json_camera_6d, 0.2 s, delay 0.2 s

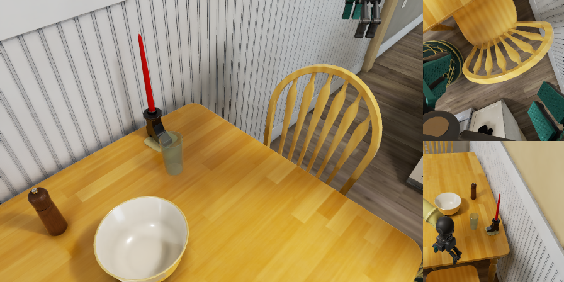R 423 -331 946, 0 72 70, 0 -70 72, 112. Camera 827, 0 -72 -70
{"arm": {"position": [0.423, -0.331, 0.946], "rotation": [-1.000, -0.002, 0.004, 0.005, -0.697, 0.717], "gripper": 0.112}}

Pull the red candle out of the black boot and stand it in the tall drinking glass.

{"arm": {"position": [0.416, -0.331, 0.948], "rotation": [-1.000, -0.002, -0.014, -0.009, -0.700, 0.714], "gripper": 0.112}}
